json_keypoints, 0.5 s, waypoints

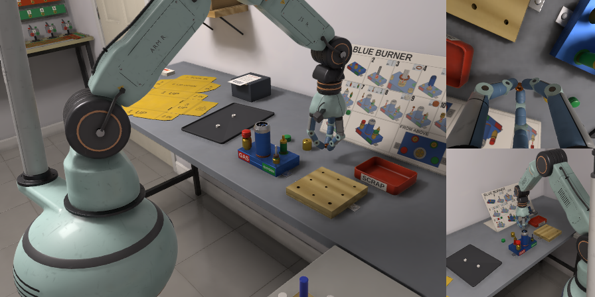R 483 -238 910, -1 0 -100, 31 95 0, 10, tips 0 -14 146, 10 5 146, -12 7 146. Base. Camera -367 -664 1404, 64 61 -46, 65 -75 -9
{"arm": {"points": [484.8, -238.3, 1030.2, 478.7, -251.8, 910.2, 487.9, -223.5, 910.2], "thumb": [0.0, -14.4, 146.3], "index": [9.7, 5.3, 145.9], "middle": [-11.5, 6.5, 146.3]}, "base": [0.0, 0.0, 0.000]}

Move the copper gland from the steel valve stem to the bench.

{"arm": {"points": [484.2, -237.7, 1017.1, 480.3, -246.9, 897.1, 486.5, -227.9, 897.1], "thumb": [0.0, -11.6, 144.8], "index": [5.1, 2.5, 143.7], "middle": [-6.3, 3.9, 144.2]}}
